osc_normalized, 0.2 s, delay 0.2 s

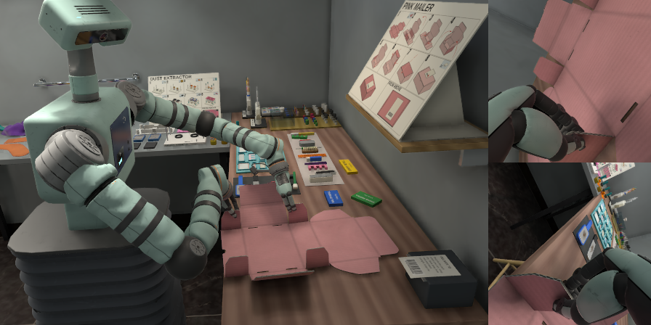R 363 92 56, 34 1 -94, 4 100 2, 0, tips 13 32 104, 19 41 105, 4 43 104. L 541 97 56, 29 1 -96, -9 100 -2, 0, tips 11 -33 104, 17 -42 104, 4 -43 105. Base. Camera 373 -977 688, 3 92 -40, 100 -5 -6

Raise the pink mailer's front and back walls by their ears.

[0.032, 0.007, 0.009, 0.005, -0.011, -0.001, 1.00, 0.000, 0.000, 0.000, 0.001, -0.006, -0.005, -0.004, -0.009, -0.007, -0.030, -0.004, 0.004, 0.001, -0.008, 0.016, 1.00, 0.000, 0.000, 0.000, 0.000, 0.000, 0.000, 0.000, 0.000, 0.000, 0.000, 0.000, 0.000]
